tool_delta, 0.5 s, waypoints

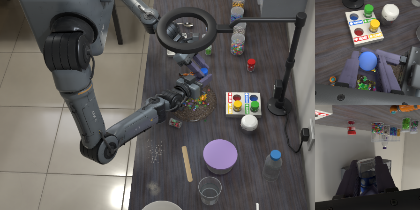R 80 1380 1112, 66 25 71, -75 17 64, 28. L 69 1347 1115, 62 70 -36, -50 -1 -87, 31. Base. Camera 1498, -6 81 58, 100 8 0

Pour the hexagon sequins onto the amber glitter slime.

R496502501500497500472 L503498494501497501469
